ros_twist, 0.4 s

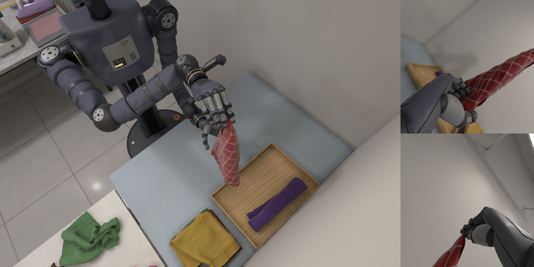R 678 114 1302, 86 -9 -50, 50 -5 87, 0, tips 13 50 123, 23 53 127, 1 51 127, -13 47 122, -27 49 109. L 604 115 1006, 83 -54 9, -54 -84 -3, 44, tips 15 -18 124, 21 -76 125, 4 -77 125, -13 -78 121, -28 -80 109. Base. Camera 936 -92 1835, -44 20 -88, 54 84 -8

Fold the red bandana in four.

right_twist: {linear: {x: 0.000, y: 0.000, z: 0.000}, angular: {x: 0.00, y: 0.00, z: 0.00}}
right_gripper: {position: 0.000}
right_thumb: {thumb_x: 0.000, thumb_y: 0.000, thumb_z: 0.000}
right_index: {index_x: 0.000, index_y: 0.000, index_z: 0.000}
right_middle: {middle_x: 0.000, middle_y: 0.000, middle_z: 0.000}
right_ring: {ring_x: 0.000, ring_y: 0.000, ring_z: 0.000}
right_little: {little_x: 0.000, little_y: 0.000, little_z: 0.000}
left_twist: {linear: {x: 0.008, y: -0.003, z: 0.002}, angular: {x: 0.00, y: 0.00, z: 0.00}}
left_gripper: {position: 0.045}
left_thumb: {thumb_x: 0.000, thumb_y: 0.000, thumb_z: 0.000}
left_index: {index_x: 0.000, index_y: 0.000, index_z: 0.000}
left_middle: {middle_x: 0.000, middle_y: 0.000, middle_z: 0.000}
left_ring: {ring_x: 0.000, ring_y: 0.000, ring_z: 0.000}
left_little: {little_x: 0.000, little_y: 0.000, little_z: 0.000}
cmd_vel: {linear: {x: 0.000, y: 0.000}, angular: {z: 0.000}}
